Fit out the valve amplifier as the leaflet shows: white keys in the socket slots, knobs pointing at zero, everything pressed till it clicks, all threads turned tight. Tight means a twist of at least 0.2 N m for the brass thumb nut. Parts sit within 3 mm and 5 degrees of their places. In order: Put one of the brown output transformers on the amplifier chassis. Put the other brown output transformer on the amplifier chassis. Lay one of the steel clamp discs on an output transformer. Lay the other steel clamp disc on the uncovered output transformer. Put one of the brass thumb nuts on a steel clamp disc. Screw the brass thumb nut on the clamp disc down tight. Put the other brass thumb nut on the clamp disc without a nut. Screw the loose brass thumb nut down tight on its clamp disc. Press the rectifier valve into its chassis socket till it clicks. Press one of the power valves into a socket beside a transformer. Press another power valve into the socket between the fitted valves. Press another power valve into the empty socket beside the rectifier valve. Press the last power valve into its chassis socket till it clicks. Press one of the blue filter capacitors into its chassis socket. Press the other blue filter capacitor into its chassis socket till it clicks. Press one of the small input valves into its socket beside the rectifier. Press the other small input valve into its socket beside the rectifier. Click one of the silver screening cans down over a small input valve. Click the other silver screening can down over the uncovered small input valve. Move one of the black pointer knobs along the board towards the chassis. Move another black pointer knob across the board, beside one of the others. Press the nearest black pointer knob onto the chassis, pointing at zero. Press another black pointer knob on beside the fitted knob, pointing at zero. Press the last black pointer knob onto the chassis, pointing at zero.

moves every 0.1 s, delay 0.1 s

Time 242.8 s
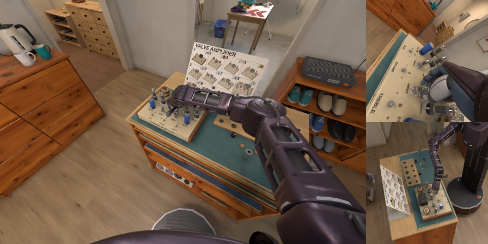C551 R491627367515598508439503580012t513525605i521549606m505549606r491536547l482535542e553568308 E505552

Rt503523491i497488495m500489495l500500501
R500504499t504529487i497485493m499487493
R500509499t503526489i497487494m499488494
R500513499t503527488i497486494m499487493
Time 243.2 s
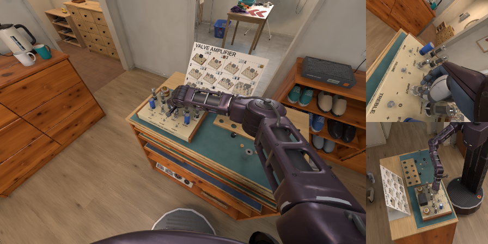C551 R491627368515598509439502580009t513526604i521548605m505549605r491536547l481535543e553569308 E505552

R500516500t504529486i495485493m500487493
R501516500499501499500t504532484i496483493m499484492
R501515500t505534483i496483492l500500499
hold
